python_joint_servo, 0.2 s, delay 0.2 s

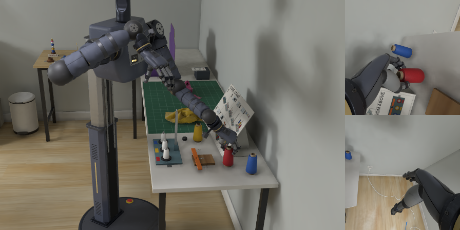R joints 88 78 -56 126 -98 91 -134, 440 -321 1359, 0 0 -100, 100 0 0, 96, tips 15 -12 123, 21 106 124, 4 106 125, -13 107 122, -28 104 102. L joints 25 6 -38 68 -18 -67 38, 585 147 874, -3 34 -94, -100 -5 1, 37, tips 15 -20 124, 25 -73 125, 6 -72 125, -10 -40 59, -21 -40 54. Torso joints 902. Base. Camera 1179 -1571 1903, -43 80 -42, 87 49 2
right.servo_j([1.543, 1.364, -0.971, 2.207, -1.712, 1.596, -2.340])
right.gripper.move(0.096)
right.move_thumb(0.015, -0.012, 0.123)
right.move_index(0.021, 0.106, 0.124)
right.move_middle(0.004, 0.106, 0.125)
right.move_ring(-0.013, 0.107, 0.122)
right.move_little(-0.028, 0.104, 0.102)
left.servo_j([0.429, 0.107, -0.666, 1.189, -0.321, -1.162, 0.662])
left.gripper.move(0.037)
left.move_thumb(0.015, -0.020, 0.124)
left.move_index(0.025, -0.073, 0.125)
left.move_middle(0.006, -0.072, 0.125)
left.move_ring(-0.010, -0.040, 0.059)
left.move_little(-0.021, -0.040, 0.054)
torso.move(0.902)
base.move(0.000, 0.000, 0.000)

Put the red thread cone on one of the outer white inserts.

right.servo_j([1.543, 1.366, -0.971, 2.208, -1.711, 1.596, -2.340])
left.servo_j([0.404, 0.132, -0.664, 1.402, -0.293, -1.340, 0.564])
left.gripper.move(0.023)
left.move_thumb(0.018, -0.055, 0.112)
left.move_index(0.022, -0.054, 0.120)
left.move_middle(0.006, -0.055, 0.119)
left.move_ring(-0.010, -0.041, 0.057)
left.move_little(-0.021, -0.041, 0.051)
